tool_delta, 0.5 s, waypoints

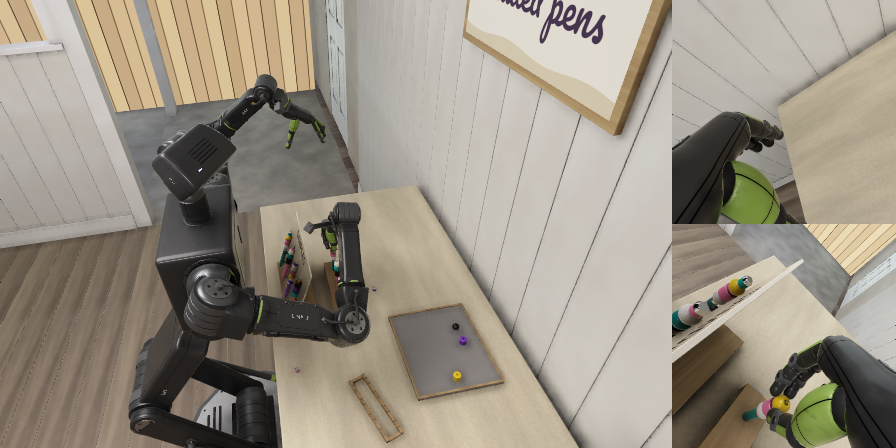R -54 897 1029, 0 100 0, -36 0 93, 13, tips 15 34 124, 23 58 124, 6 65 124, -11 43 56, -22 42 50. L -132 688 1325, 0 100 0, -95 0 -30, 96, tips 15 12 123, 21 -106 124, 4 -106 125, -13 -107 122, -28 -104 102. Base. Camera 1035, -3 62 79, 100 5 0

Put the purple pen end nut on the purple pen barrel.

R498498479500500500512t500493501i500508501m501502501r500498508l500498506 L500500500500500500500t500500500 B500500500
